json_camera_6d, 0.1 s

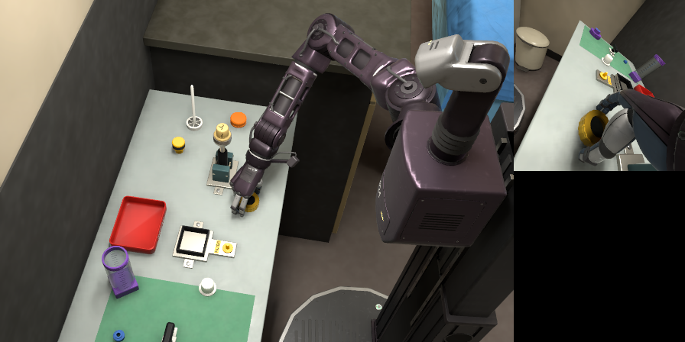R -21 79 1517, -4 58 82, -59 65 -49, 67, tips 12 -1 104, 20 77 106, 5 79 105, -8 35 49, -18 34 45. Base. Camera 1294, 4 -58 -81
{"arm": {"position": [-0.021, 0.079, 1.517], "rotation": [0.810, 0.496, -0.313, -0.585, 0.649, -0.485], "gripper": 0.067, "thumb": [0.012, -0.001, 0.104], "index": [0.020, 0.077, 0.106], "middle": [0.005, 0.079, 0.105], "ring": [-0.008, 0.035, 0.049], "little": [-0.018, 0.034, 0.045]}, "base": [0.000, 0.000, 0.000]}

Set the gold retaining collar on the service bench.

{"arm": {"position": [-0.021, 0.075, 1.512], "rotation": [0.810, 0.496, -0.313, -0.585, 0.650, -0.484], "gripper": 0.066, "thumb": [0.013, 0.002, 0.105], "index": [0.019, 0.075, 0.106], "middle": [0.005, 0.084, 0.105], "ring": [-0.008, 0.032, 0.053], "little": [-0.017, 0.033, 0.049]}, "base": [0.000, 0.000, 0.000]}
